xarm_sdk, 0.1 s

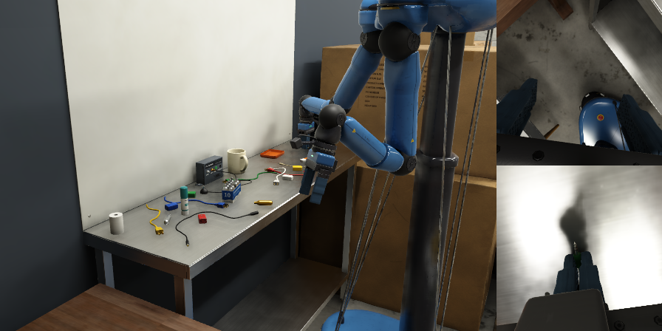R 321 -706 20, 0 -1 -100, -46 -89 0, 7. L 323 384 152, 25 17 -95, 27 -96 -10, 94. Base. Camera 363 1645 606, 10 -95 -28, -99 -11 0
right.set_servo_cartesian([320.8, -706.3, 19.8, 179.7, -0.3, -27.4])
right.set_gripper_position(63)
left.set_servo_cartesian([322.6, 384.5, 152.2, -173.8, -16.3, 13.9])
left.set_gripper_position(850)
base.move(0.0, 0.0, 0.0)

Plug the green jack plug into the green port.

right.set_servo_cartesian([320.8, -692.8, 52.5, 178.3, -2.8, -27.4])
right.set_gripper_position(0)
left.set_servo_cartesian([322.4, 384.6, 152.4, -173.9, -16.3, 13.9])
